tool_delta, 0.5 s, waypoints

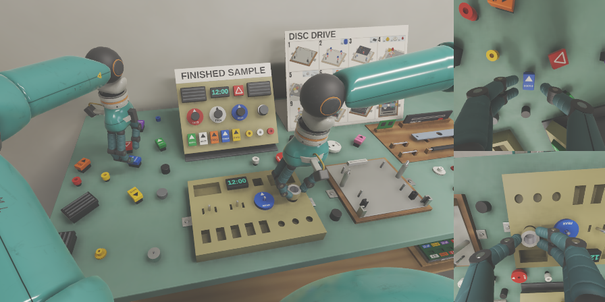R 160 455 385, 0 100 -1, -98 -1 -19, 22, tips 0 -20 145, 12 17 146, -12 19 147. L -247 466 517, 0 100 0, 21 0 98, 35, tips 0 27 145, 12 -26 147, -12 -26 147. Base. Camera 1319, 1 67 74, 100 -1 0

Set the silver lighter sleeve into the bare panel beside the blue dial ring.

R501500509499499500485t500509497i500495498m500493497 L499500514500500500499t500500500i500500500m500500500 B500500500
